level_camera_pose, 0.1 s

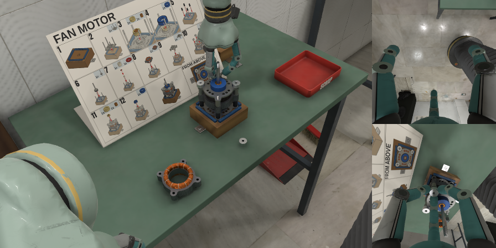R 42 549 707, 0 100 0, 49 0 -87, 16, tips 0 -17 146, 14 9 146, -13 7 147. L -127 444 125, 0 100 0, 35 0 94, 142, tips 0 82 147, 71 -41 147, -71 -41 147. Base. Camera 676, -5 72 69, 100 7 0
R510637427500600500549500413016t500500500i500500500m500500500 L468611281500600500535500594142t500500500i500500500m500500500 B500500500

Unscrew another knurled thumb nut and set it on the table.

R510637427500600500503500400015i499499499
